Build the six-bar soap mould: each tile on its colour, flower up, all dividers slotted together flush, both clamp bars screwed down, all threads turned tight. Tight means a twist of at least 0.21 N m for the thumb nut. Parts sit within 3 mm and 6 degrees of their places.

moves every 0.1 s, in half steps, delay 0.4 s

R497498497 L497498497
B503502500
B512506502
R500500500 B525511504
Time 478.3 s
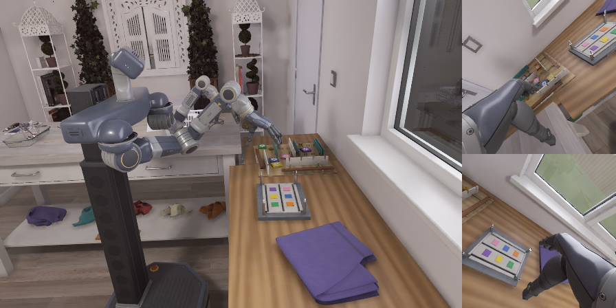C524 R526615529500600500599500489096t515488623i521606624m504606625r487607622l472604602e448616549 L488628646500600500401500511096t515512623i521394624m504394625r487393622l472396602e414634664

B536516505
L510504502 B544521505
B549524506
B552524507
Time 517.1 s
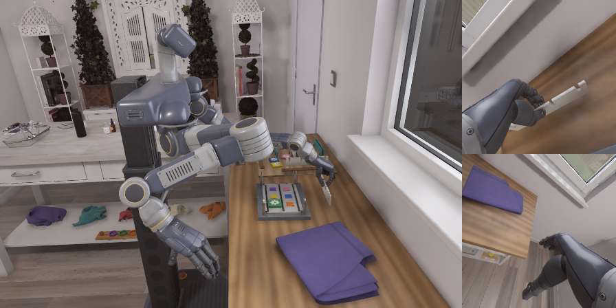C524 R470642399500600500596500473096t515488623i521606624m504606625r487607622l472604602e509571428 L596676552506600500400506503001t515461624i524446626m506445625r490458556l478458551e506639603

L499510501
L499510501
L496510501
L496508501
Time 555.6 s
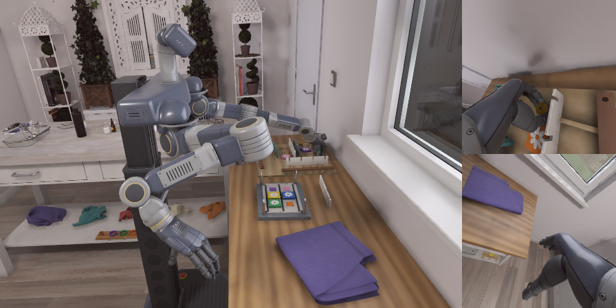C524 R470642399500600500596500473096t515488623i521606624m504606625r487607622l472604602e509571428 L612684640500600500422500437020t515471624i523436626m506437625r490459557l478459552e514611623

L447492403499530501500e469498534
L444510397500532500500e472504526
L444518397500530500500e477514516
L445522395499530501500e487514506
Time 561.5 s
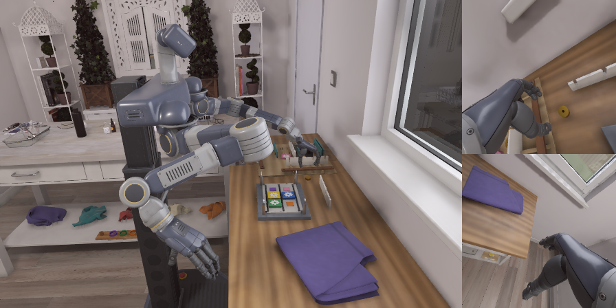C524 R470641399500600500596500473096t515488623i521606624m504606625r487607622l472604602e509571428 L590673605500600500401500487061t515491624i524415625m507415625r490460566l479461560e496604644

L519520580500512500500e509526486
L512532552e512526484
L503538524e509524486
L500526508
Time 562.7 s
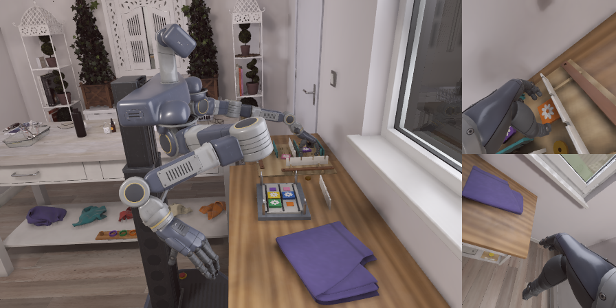C524 R470641399500600500596500473096t515488623i521606624m504606625r487607622l472604602e509571428 L598678639500600500400500500062t515492624i524415625m507415625r490460566l479461560e496609643

hold
L499504499
L499510499
L499514499
L497518500500498500500
L497518500
L499518501
L497516500
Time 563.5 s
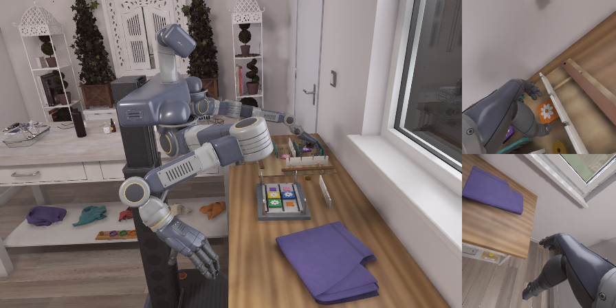C524 R470641399500600500596500473096t515488623i521606624m504606625r487607622l472604602e509571428 L598679639500600500400500500062t515492624i524415625m507415625r490460566l479461560e496610642

L499512499
L499506501
L497504500
hold
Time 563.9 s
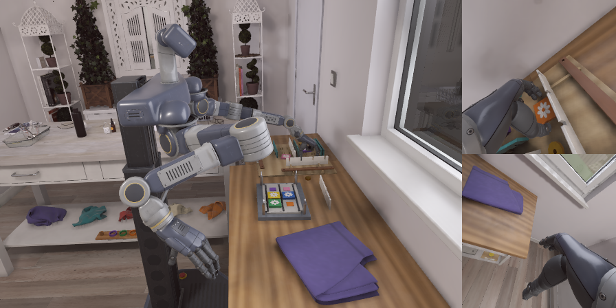C524 R470641399500600500596500473096t515488623i521606624m504606625r487607622l472604602e509571428 L598684639500600500400500499062t515492624i524415625m507415625r490460566l479461560e496613641

hold
hold
hold
hold
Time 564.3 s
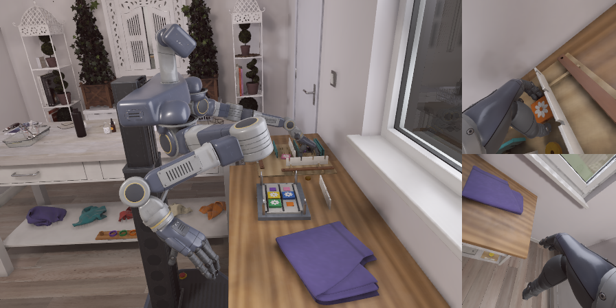C524 R470641399500600500596500473096t515488623i521606624m504606625r487607622l472604602e509571428 L598686639500600500400500499062t515492624i524415625m507415625r490460566l479461560e497613640

hold
Lt500494500i500506500m500505500
hold
Lt500494500m500505500
Lt500496500i500505500m500505500
Lt500496500i500505500m500505500
Lt500501500i499500500m499500500
Lt500494500i499501500m500501500l500500499
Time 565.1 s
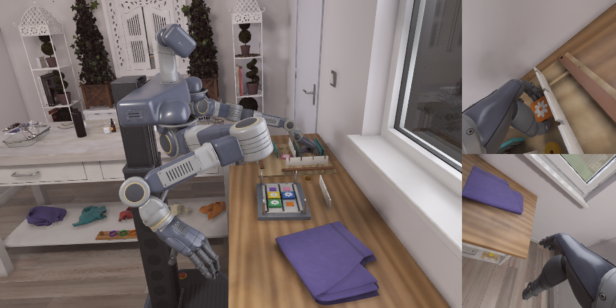C524 R470641399500600500596500473096t515488623i521606624m504606625r487607622l472604602e509571428 L598686639500600500400500499052t515486624i524420625m507420625r490460566l479461560e497613640

Lt501487499i499504500m500504499r500500497l501500497
Lt501483497i500507499m500507498
Lt501485498i500508499r500500497
Lt501484498i499510499m500509498r500500497l501500497
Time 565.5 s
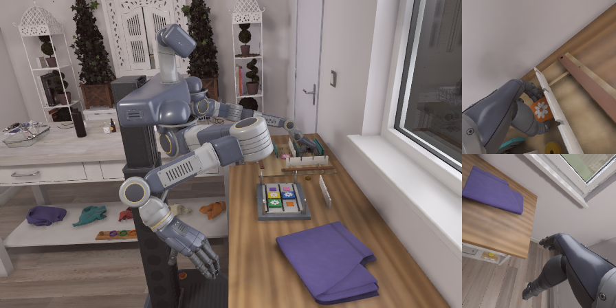C524 R470641399500600500596500473096t515488623i521606624m504606625r487607622l472604602e509571428 L598686639500600500400500499050t515487624i524422625m506421625r490460566l479461560e497613640

hold
Lr500500497
Lt500483497r500500497l500500498
hold
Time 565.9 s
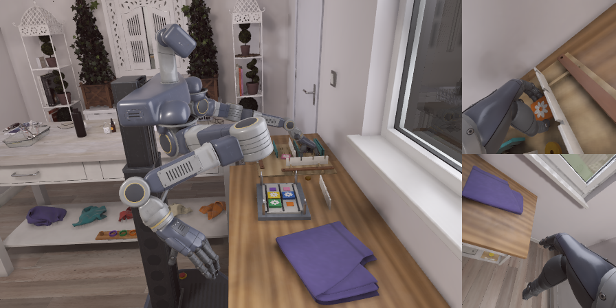C524 R470641399500600500596500473096t515488623i521606624m504606625r487607622l472604602e509571428 L598686639500600500400500499047t515484624i524422625m506422625r490460563l479461557e497613640

L500496500
L499490501r499499498l500499499
L497476500
L497462500e497476511
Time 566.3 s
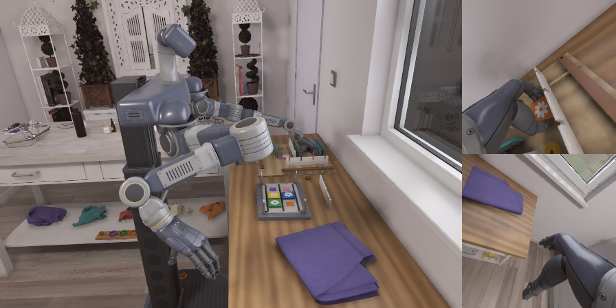C524 R470641399500600500596500473096t515488623i521606624m504606625r487607622l472604602e509571428 L598686639500600500400500499047t515484625i524422625m507422625r491460559l479461554e497613640

L496438496t502483497r500499499l500499499e495462518
L493408490e489450524
L485404465e485448525
L468428426499502501500r500499499l500499499e485452522
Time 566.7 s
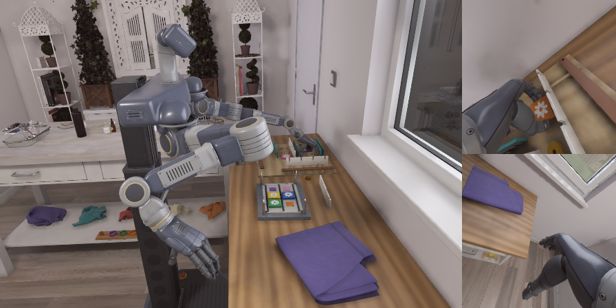C524 R470641399500600500596500473096t515488623i521606624m504606625r487607622l472604602e509571428 L598682639500600500400500499047t514484624i524423626m507422625r490459557l479460552e496612641

L457458399500502503500
L454480387500502503500
L453494383500502503500e509486498
L453498383498502504500e519488491
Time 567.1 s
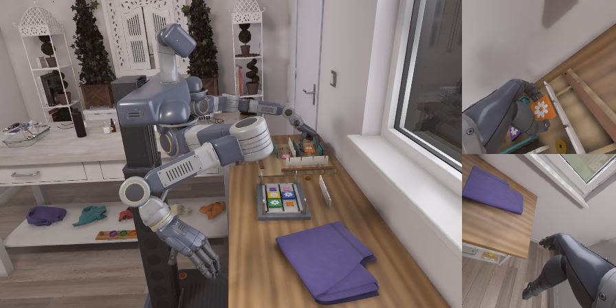C524 R470641399500600500596500473096t515488623i521606624m504606625r487607622l472604602e509571428 L596665634500600500400500499047t515484624i524422626m507422625r490459557l478459551e493602646

L453496383498502504500e525496486
L453496383500502503500e529502482
L452498384500502503500e538504473
L452498384498502504500e547504465
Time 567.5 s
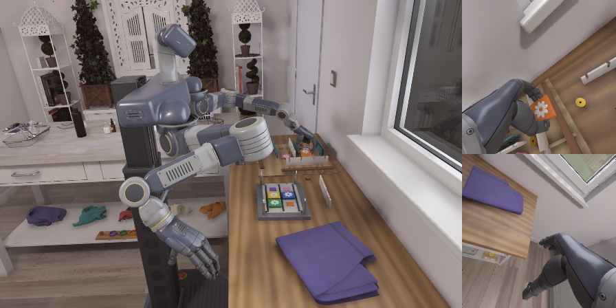C524 R470642399500600500596500473096t515488623i521606624m504606625r487607622l472604602e509571428 L585661609498600501400498501047t515484624i524422626m507422625r490458556l478458551e492596648

L453498383498502504500e553506457
L453498383500502503500e558508448
L452496384500504503500e558506442
L452498384e558510433
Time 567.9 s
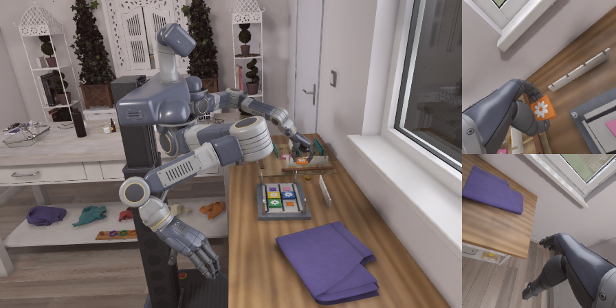C524 R470641399500600500596500473096t515488623i521606624m504606625r487607622l472604602e509571428 L575660583496600501400496502047t515484624i524422626m507422625r490458556l478458551e498596644

L453500386500502503500e559512419
L453506386500502506500e555514412
L458520397e545518413
L464542419500502503500e529530425
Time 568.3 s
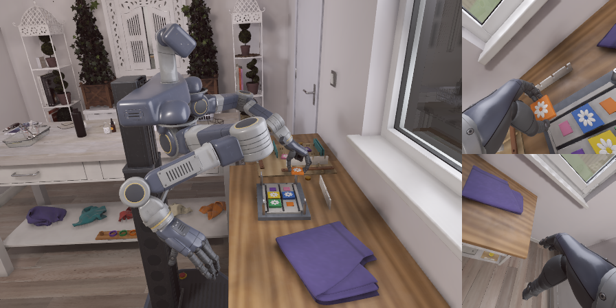C524 R470642399500600500596500473096t515488623i521606624m504606625r487607622l472604602e509571428 L565660557494600501400494504047t515484624i524422626m507422625r490458556l478458551e511597633

L476554446e515532446
L487552474
L493538493
L497520500
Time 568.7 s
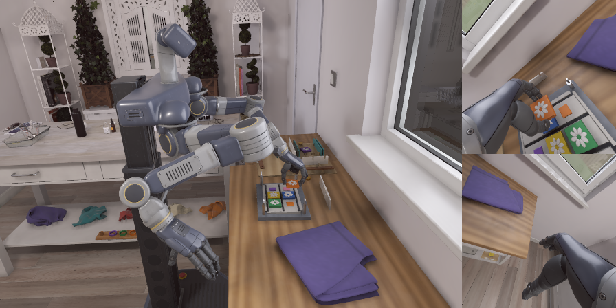C524 R470642399500600500596500473096t515488623i521606624m504606625r487607622l472604602e509571428 L555663533491600501401491505047t515484624i524422626m507422625r490458556l478458551e522600614

L499506501
hold
hold
hold
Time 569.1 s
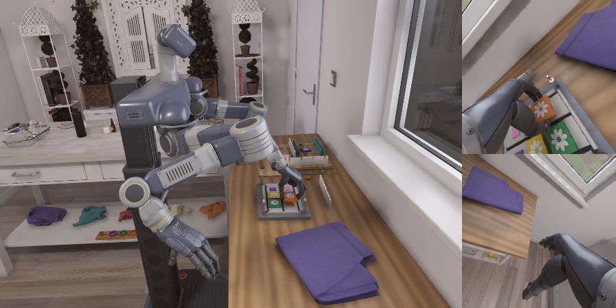C524 R470642399500600500596500473096t515488623i521606624m504606625r487607622l472604602e509571428 L553674527490600501401490506047t515484624i524422626m507422625r490458556l478458551e524607607

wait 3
L499504501
L500510503499500499500
L500512503
L500510503
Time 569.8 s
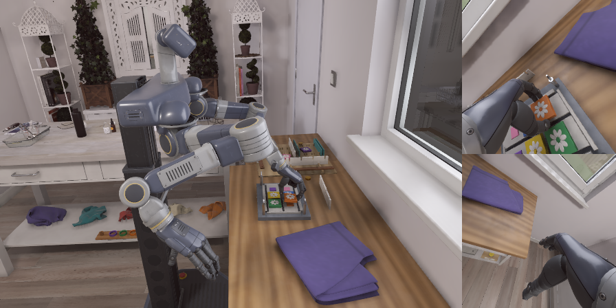C524 R470642399500600500596500473096t515488623i521606624m504606625r487607622l472604602e509571428 L553674527491600501401491506047t515484624i524422626m507422625r490458556l478458551e524607607

L499508501
L499506501499500499500t500484498i500508499m499508499r499499500
L497504503
L497504503
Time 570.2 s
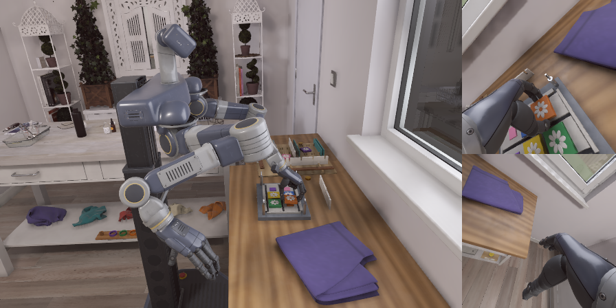C524 R470642399500600500596500473096t515488623i521606624m504606625r487607622l472604602e509571428 L553676527491600500401491506047t515484624i524422626m507422625r490458556l478458551e523608607

L499506501
L499506501
L499506501
L499508501
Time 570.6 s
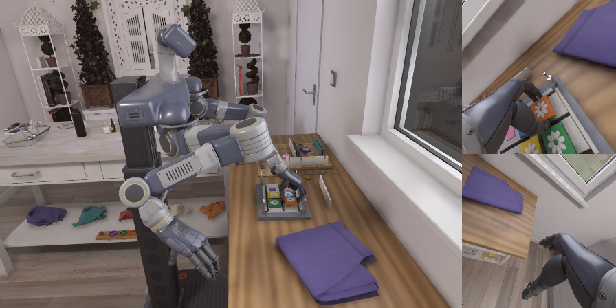C524 R470642399500600500596500473096t515488623i521606624m504606625r487607622l472604602e509571428 L553678527492600500401492506047t514484625i524423626m506422626r490457556l478458551e523610607

L497506503
L497502503
L499500501
L499500501
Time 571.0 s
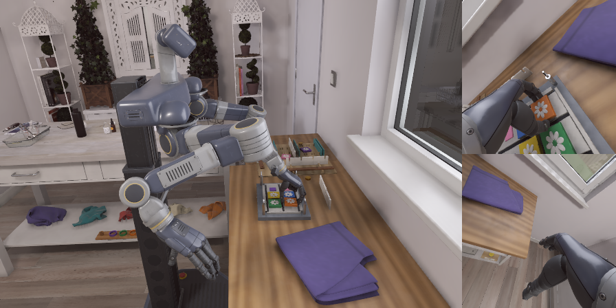C524 R470642399500600500596500473096t515488623i521606624m504606625r487607622l472604602e509571428 L554679527492600500401492506047t514484625i524423626m506422626r489457556l478458551e523611607

Lt502483497e503494497
hold
hold
hold
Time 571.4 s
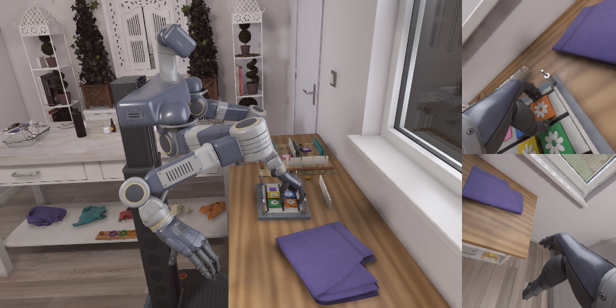C524 R470642399500600500596500473096t515488623i521606624m504606625r487607622l472604602e509571428 L553680527492600500401492506047t514484625i524423626m506422626r489457556l478458551e523611606

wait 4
Lt501492499i500504499m500504499
L499498501t499500500i500501500m500501500
L499496501t500501500i500498500m500498500
L499494501t500502500i500497500m500497500
L497492503t500503500i500496500m500496500
L497490503t500505500i500496500m500496500r500501502l500501501
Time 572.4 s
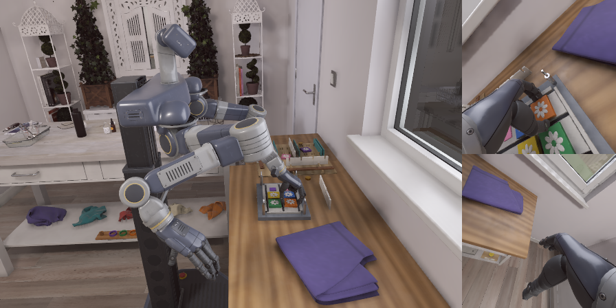C524 R470642399500600500596500473096t515488623i521606624m504606625r487607622l472604602e509571428 L553680527492600500401492506048t515485624i524422625m506422626r489457556l478458551e523610606

L499482501t500504500r501503503l501503503
L499474501t500502500r500502506l500501504
L499462501r500501504l501501503
L499450501r500500503l501500506e507472502
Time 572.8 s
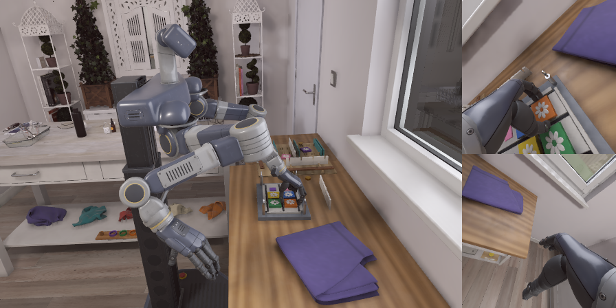C524 R470642399500600500596500473096t515488623i521606624m504606625r487607622l472604602e509571428 L553679527492600500401492506054t515487625i524418625m506418626r489457556l478458551e523610607

L497442503r500500502e508466500
L497442503t500499500r500500502
L497444503r500500502
L499446501r500500502
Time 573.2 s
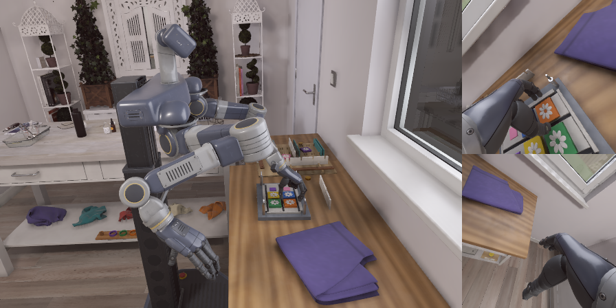C524 R470642399500600500596500473096t515488623i521606624m504606625r487607622l472604602e509571428 L553674527492600500401492506059t515490625i524416626m506416626r490460561l478460554e523608607

L499456501r500500502
L499468501
L499480501e503484497
L499488501
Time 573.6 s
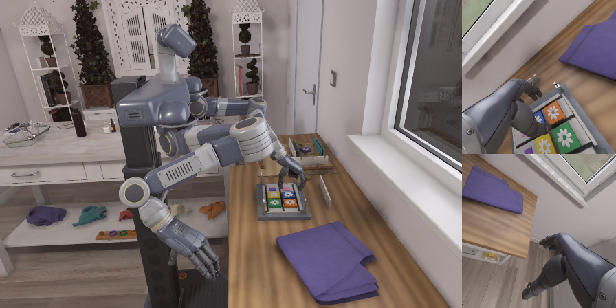C524 R470642399500600500596500473096t515488623i521606624m504606625r487607622l472604602e509571428 L553661527492600500401492506059t515490625i524416626m506416626r490460564l479461559e525601608

hold
hold
hold
hold
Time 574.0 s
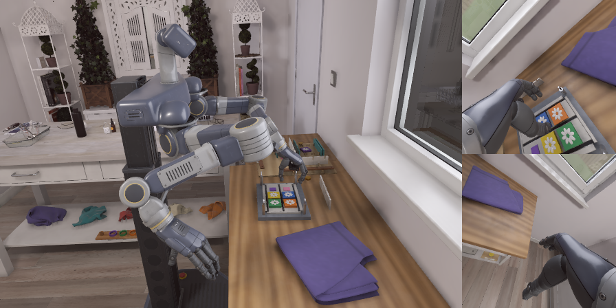C524 R470642399500600500596500473096t515488623i521606624m504606625r487607622l472604602e509571428 L553654527492600500401492506058t515490625i524416626m506416626r490460566l479461559e525598608

hold
L497500503
hold
L497500503
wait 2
Re506508503
Re511528503
Re513548502
hold
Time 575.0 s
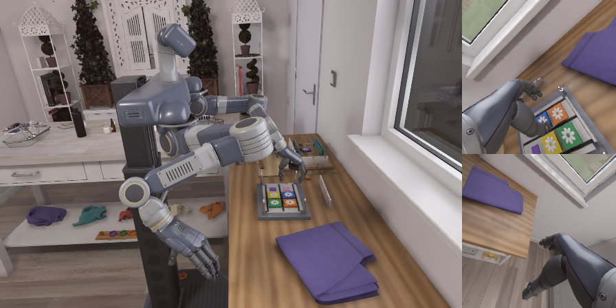C524 R470642399500600500596500473096t515488623i521606624m504606625r487607622l472604602e509571428 L553654527492600500401492506058t515490625i524416626m506416626r490460566l479461559e525597608

Re504516502
hold
hold
hold
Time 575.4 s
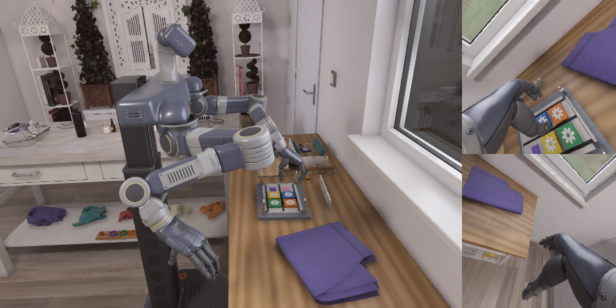C524 R470642399500600500596500473096t515488623i521606624m504606625r487607622l472604602e511578428 L553654527492600500401492506058t515490625i524416626m506416626r490460566l479461559e525597608

B499503495
B498511482
B497521466
B496531452
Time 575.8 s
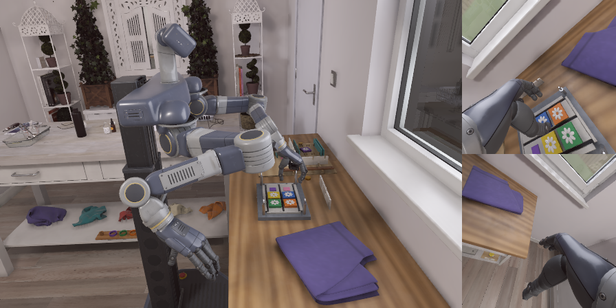C524 R470642399500600500596500473096t515488623i521606624m504606625r487607622l472604602e511579428 L553654527492600500401492506058t515490625i524416626m506416626r490460566l479461559e525597608

B495538441
B494541435
B494542434
B495539438
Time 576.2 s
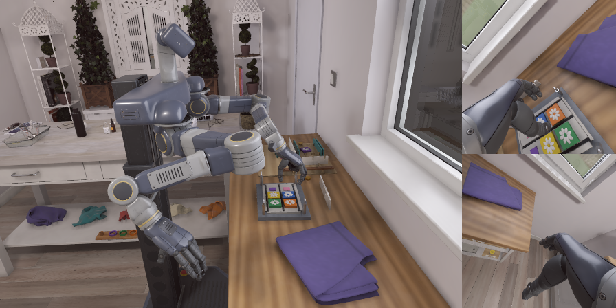C524 R456642404500600500593500464096t515488623i521606624m504606625r487607622l472604602e500579430 L551654524492600501402492515058t515490625i524416626m506416626r490460566l479461559e531597608

B496533446
B497525459
B498516474
hold
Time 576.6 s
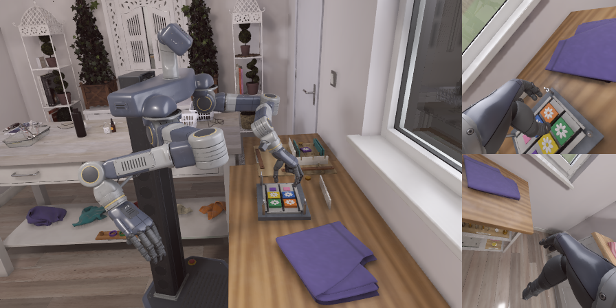C524 R432641419500600500586500448096t515488623i521606624m504606625r487607622l472604602e482579435 L546653521492600502406492532058t515490625i524416626m506416626r490460566l479461559e540597607

hold
hold
hold
hold
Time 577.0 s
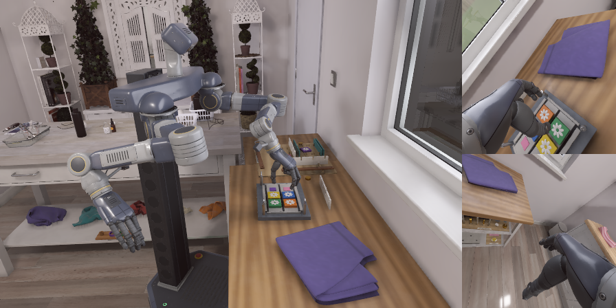C524 R419641431500600500579500439096t515488623i521606624m504606625r487607622l472604602e467579442 L544654519492600503410492543058t515490625i524416626m506416626r490460566l479461559e548597603

hold
hold
hold
hold
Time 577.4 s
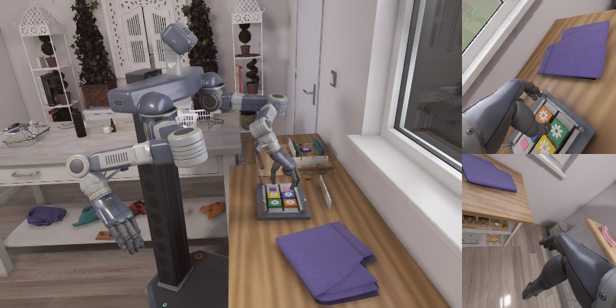C524 R419642429500600500579500439096t515488623i521606624m504606625r487607622l472604602e468579442 L544654518492600503410492542058t515490625i524416626m506416626r490460566l479461559e548597603

R499498501 L499498501
R498486504e503488500 L500486503e500488500
R498470504e503472500 L498470504e500472500
R498458504e503458503 L498458504e500460500
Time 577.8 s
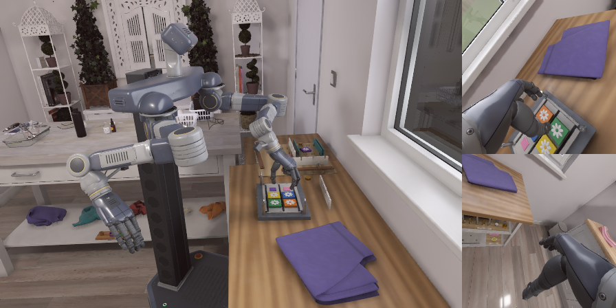C524 R419642429500600500579500439096t515488623i521606624m504606625r487607622l472604602e468579442 L544654518492600503410492542058t515490625i524416626m506416626r490460566l479461559e548597604

R500452503e504458502 L498454504e500460500
R499452501e504460502 L500452503e500460500
R499462501e503462500 L499462501e499462499
R500480503e500474500 L499480501e499474499
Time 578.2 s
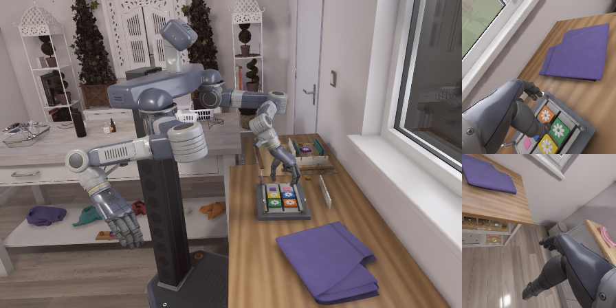C524 R419637430500600500579500439096t515488623i521606624m504606625r487607622l472604602e468576442 L544649518492600503410492542058t515490625i524416626m506416626r490460566l479461559e548594604

hold
hold
hold
hold
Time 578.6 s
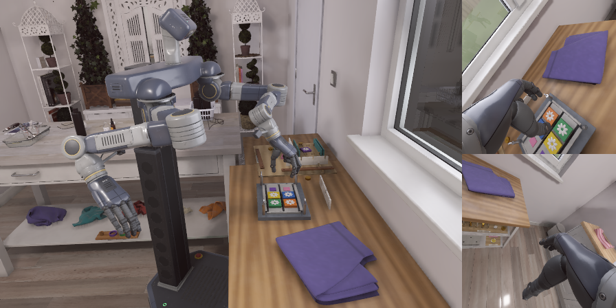C524 R419628429500600500579500439096t515488623i521606624m504606625r487607622l472604602e468566442 L544640518492600503410492542058t515490625i524416626m506416626r490460566l479461559e548585604

hold
Le497520500
Le490552501
Le483572502
Le477576499
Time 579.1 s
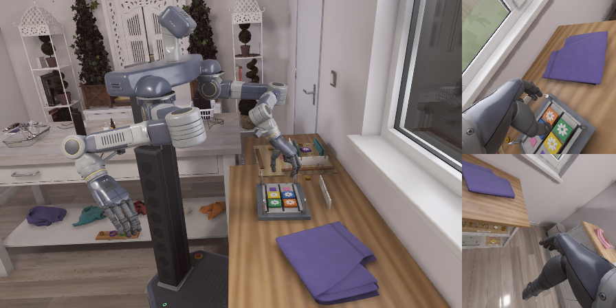C524 R419628429500600500579500439096t515488623i521606624m504606625r487607622l472604602e468565442 L544640518492600503410492542058t515490625i524416626m506416626r490460566l479461559e548584604

Le473574494
R497498503 Le469572490
Le467568487
Le465562486
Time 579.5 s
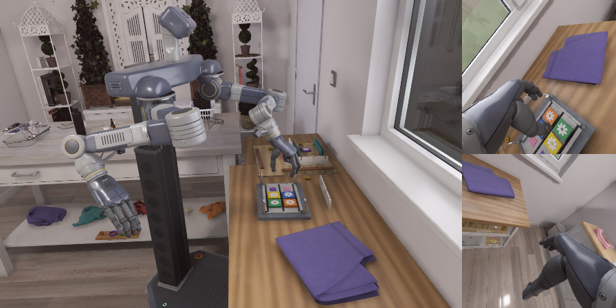C524 R419628429500600500579500439096t515488623i521606624m504606625r487607622l472604602e468565442 L544640518492600503410492542058t515490625i524416626m506416626r490460566l479461559e546593604

Le474542489
hold
hold
L505496520500498500500t500502500i499498500m500499500
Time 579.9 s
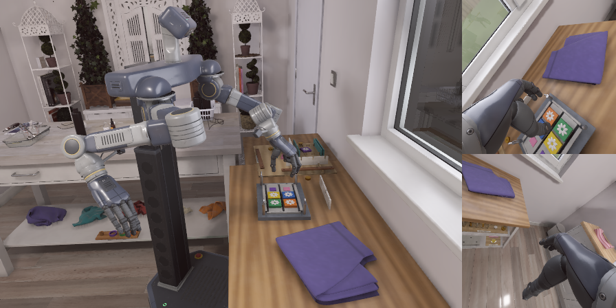C524 R419628429500600500579500439096t515488623i521606624m504606625r487607622l472604602e468566442 L544640518492600503410492542058t515490625i524416626m506416626r490460566l479461559e537613602

L512492540499496499500
L521498562499492499500i500499500
L529508582500490500500
L534518599500490500500e473522589
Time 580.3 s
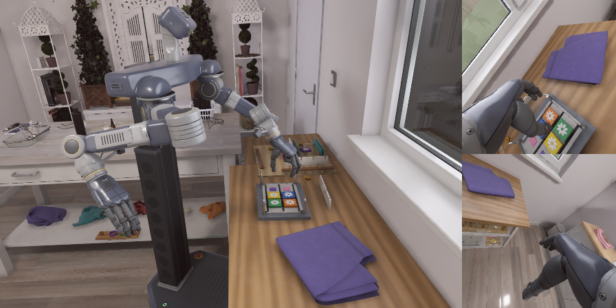C524 R419628429500600500579500439096t515488623i521606624m504606625r487607622l472604602e468565442 L544640518492600503410492542058t515490625i524416626m506416626r490460566l479461559e536615601

L537520609500488497500e461522597
L540522612500486497500e449522595
L540524612500486500500e441520589
L540524612500488500500e435516583
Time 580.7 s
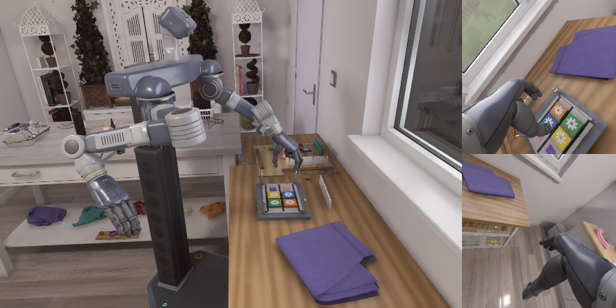C524 R419628429500600500579500439096t515488623i521606624m504606625r487607622l472604602e468565442 L549640531493600502408492537061t515491625i524415626m506415626r490460566l479461559e533618612

L540522612500488497500e431512576
L540522612500486497500e430510566
L538522614500486497500e431506555
L540522612501486499500e434502546
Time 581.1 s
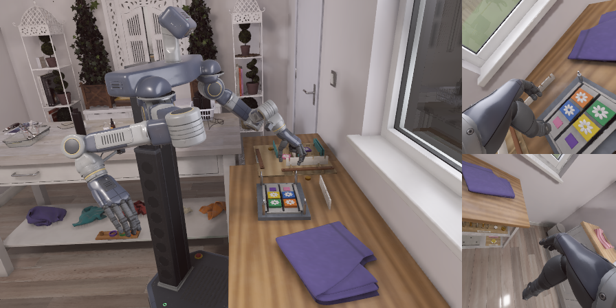C524 R419628430500600500579500439096t515488623i521606624m504606625r487607622l472604602e468565442 L558645555493600501404493528061t515491625i524415626m506415626r490460566l479461559e522623634

L540522612501486499500e440498538
L540522612500486497500e446496533
L540524612499488499500e453496529
L540522612500488497500e464494522
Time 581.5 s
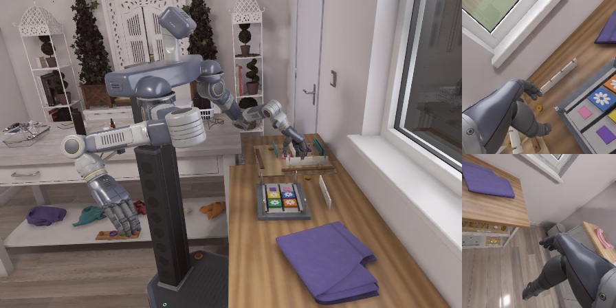C524 R419628430500600500579500439096t515488623i521606624m504606625r487607622l472604602e468566442 L567651579495600500402495519061t515491625i524415626m506415626r490460566l479461559e506626649

L539522611500486497500e471492518
L539522611501486499500e479490516
L539522611501486499500e489488515
L539522611500486497500e495486515
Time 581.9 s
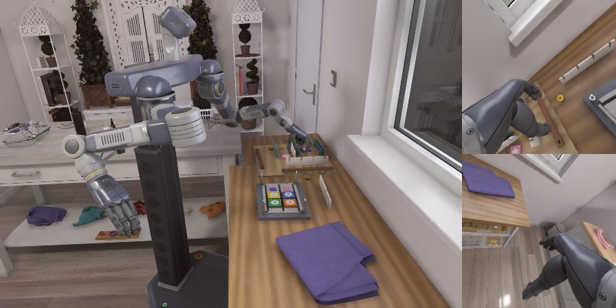C524 R419628430500600500579500439096t515488623i521606624m504606625r487607622l472604602e468565442 L576656604496600499400496509061t515491625i524415626m506415626r490460566l479461559e494625656

L539522611500488497500
L539520611500488497500
L539522608500486497500
L540524610500486497500e525478510
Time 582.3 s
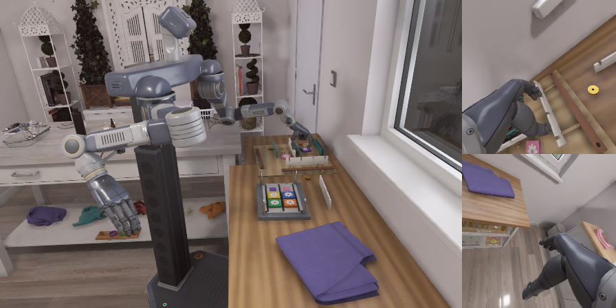C524 R419628430500600500579500439096t515488623i521606624m504606625r487607622l472604602e468565442 L585661628497600500400497498061t515491625i524415626m506415626r490460566l479461559e489623660

L537526607501486499500e532474509
L535526598503488497500e535480500
L527530581502490496500e536488495
L517536552
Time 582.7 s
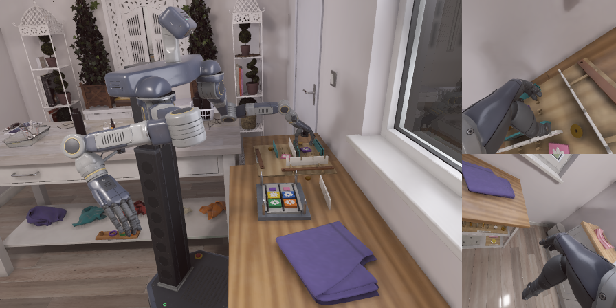C524 R419628430500600500579500439096t515488623i521606624m504606625r487607622l472604602e468565442 L595667656498600499401498487061t515491625i524415626m506415626r490460566l479461559e493618663

L507536526501498499500
L501526507
L500512500
hold
